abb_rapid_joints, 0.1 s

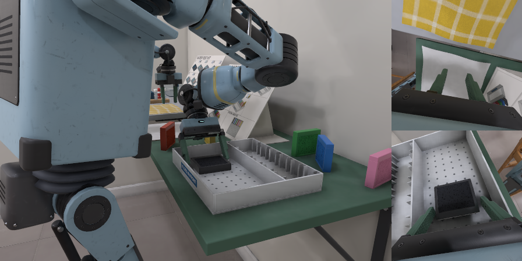R joints 76 15 -109 100 -98 107 30, 258 -140 23, -28 -58 -77, -90 44 0, 107. L joints 80 50 -80 90 -102 84 -75, 490 311 114, 0 -1 -100, 91 -42 0, 44. Torso joints 509. Base. Camera -276 -643 308, 67 69 -27, 71 -70 -1
T_ROB_R: MoveAbsJ [76.2,14.6,-108.7,100.1,-98.3,106.6,29.6], vmax, fine, tool0;
T_ROB_R: g_MoveTo 106.8;
T_ROB_L: MoveAbsJ [79.9,49.7,-80.3,90.3,-102.3,84.4,-74.7], vmax, fine, tool0;
T_ROB_L: g_MoveTo 43.6;
Set_torso [509.4];
Set_base [0.0,0.0,0.0];

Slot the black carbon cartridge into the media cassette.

T_ROB_R: MoveAbsJ [76.2,14.5,-108.7,100.1,-98.3,106.6,29.7], vmax, fine, tool0;
T_ROB_R: g_MoveTo 66.8;
